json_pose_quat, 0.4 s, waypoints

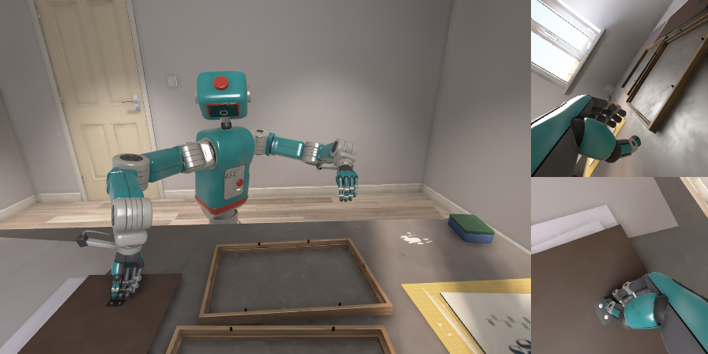R 329 -471 20, 36 -48 -80, -78 33 -54, 0, tips 13 27 81, 14 33 82, 3 28 80, -8 29 79, -18 32 73. L 502 35 101, 24 -34 -91, -52 74 -42, 27, tips 10 -12 82, 13 -49 83, 2 -49 82, -8 -49 81, -18 -50 72. Camera 827 -549 385, -68 66 -32, 70 71 -3
{"right": {"position": [0.329, -0.471, 0.020], "rotation": [0.030, -0.489, 0.813, -0.314], "gripper": 0.000, "thumb": [0.013, 0.027, 0.081], "index": [0.014, 0.033, 0.082], "middle": [0.003, 0.028, 0.080], "ring": [-0.008, 0.029, 0.079], "little": [-0.018, 0.032, 0.073]}, "left": {"position": [0.502, 0.035, 0.101], "rotation": [0.066, -0.293, 0.931, -0.205], "gripper": 0.027, "thumb": [0.010, -0.012, 0.082], "index": [0.013, -0.049, 0.083], "middle": [0.002, -0.049, 0.082], "ring": [-0.008, -0.049, 0.081], "little": [-0.018, -0.050, 0.072]}}

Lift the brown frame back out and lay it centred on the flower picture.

{"right": {"position": [0.331, -0.471, 0.026], "rotation": [0.058, -0.436, 0.848, -0.296], "gripper": 0.024, "thumb": [0.010, 0.015, 0.082], "index": [0.014, 0.049, 0.082], "middle": [0.002, 0.052, 0.082], "ring": [-0.009, 0.046, 0.080], "little": [-0.018, 0.048, 0.073]}}
